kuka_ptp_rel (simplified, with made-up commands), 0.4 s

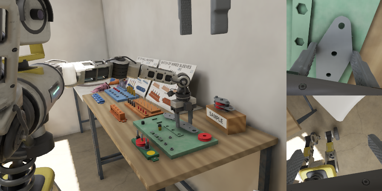R joints -22 147 49 77 -40 107 -148, 398 -243 1310, 0 0 -100, 0 -100 0, 110. L joints 88 36 -110 51 -78 73 -64, 575 339 882, 0 1 -100, 97 22 0, 58. Torso joints 432. Base. Camera 244 -584 1308, 15 95 -27, 98 -18 -9

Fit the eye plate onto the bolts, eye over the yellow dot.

R: PTP_REL {A1 -0.30, A2 0.04, A3 0.42, A4 -0.43, A5 -0.19, A6 0.34, A7 0.01}
L: PTP_REL {A1 9.40, A2 12.96, A3 -5.27, A4 31.70, A5 -4.72, A6 -1.40, A7 17.96}
L: GRIP(48.1)
SET_torso({t1 -1.3})
